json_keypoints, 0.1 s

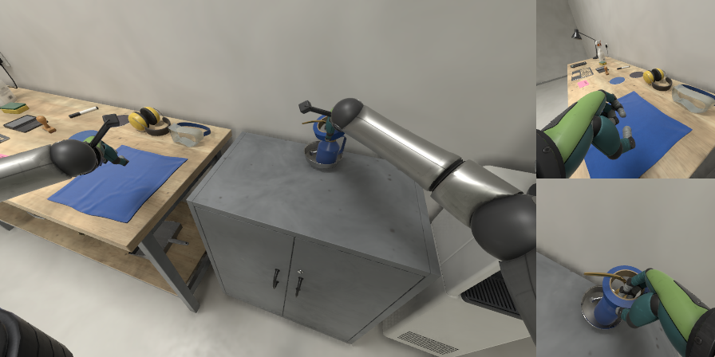R 775 52 164, 30 11 -95, 95 0 30, 12, tips 16 30 124, 26 56 125, 5 58 125, -10 43 56, -22 42 51. L 458 610 154, 55 6 -84, -24 -94 -23, 9, tips 17 -30 106, 18 -64 108, 7 -43 74, -10 -40 66, -22 -39 60. Camera 127 28 556, 68 25 -69, 34 -94 0
{"right": {"points": [739.0, 37.7, 278.2, 759.6, 51.6, 159.8, 789.8, 51.4, 169.2], "thumb": [16.2, 30.2, 124.2], "index": [26.1, 55.7, 124.7], "middle": [5.3, 58.0, 124.6], "ring": [-10.2, 42.9, 56.0], "little": [-21.8, 41.6, 50.8]}, "left": {"points": [392.5, 603.0, 254.5, 454.6, 596.9, 151.0, 461.4, 623.8, 157.4], "thumb": [17.3, -30.3, 106.4], "index": [18.0, -64.2, 108.0], "middle": [6.5, -43.5, 74.1], "ring": [-9.7, -40.2, 66.0], "little": [-21.6, -39.2, 59.5]}}

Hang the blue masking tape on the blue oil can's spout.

{"right": {"points": [740.9, 33.8, 277.9, 766.7, 49.8, 161.4, 785.8, 49.5, 167.3], "thumb": [21.4, 60.0, 111.9], "index": [20.6, 39.5, 116.9], "middle": [5.3, 46.0, 118.6], "ring": [-10.4, 43.2, 55.9], "little": [-21.1, 40.8, 51.6]}, "left": {"points": [392.4, 603.2, 254.4, 454.5, 597.0, 150.9, 461.3, 624.0, 157.4], "thumb": [17.9, -29.8, 107.3], "index": [17.2, -63.7, 107.1], "middle": [6.5, -43.5, 73.5], "ring": [-9.8, -40.2, 66.0], "little": [-21.4, -39.1, 59.6]}}
